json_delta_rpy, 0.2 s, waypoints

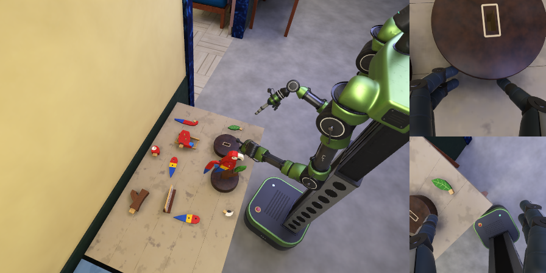R 434 -147 188, 25 4 -97, -42 -90 -15, 126, tips 0 -75 146, 12 74 147, -12 74 147. L 438 142 29, 42 6 -91, 14 -99 0, 61, tips 0 39 145, 12 -39 147, -12 -38 147. Base. Camera 136 945 1366, 34 -47 -82, -79 -61 2

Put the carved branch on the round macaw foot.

{"right": {"position": {"x": 0.7, "y": 0.1, "z": -0.3}, "rotation": {"roll": 0.0, "pitch": 0.1, "yaw": 0.0}, "index": {"index_x": 0.0, "index_y": -0.1, "index_z": 0.0}, "middle": {"middle_x": 0.0, "middle_y": -0.1, "middle_z": 0.0}}, "left": {"position": {"x": 16.4, "y": 0.3, "z": 0.0}, "rotation": {"roll": 0.0, "pitch": -0.2, "yaw": 0.2}, "thumb": {"thumb_x": 0.0, "thumb_y": -0.2, "thumb_z": 0.1}, "index": {"index_x": 0.0, "index_y": 0.4, "index_z": 0.1}, "middle": {"middle_x": 0.0, "middle_y": -0.4, "middle_z": 0.0}}, "base": {"forward": 0.1, "left": 0.0, "turn_left": 0.0}}
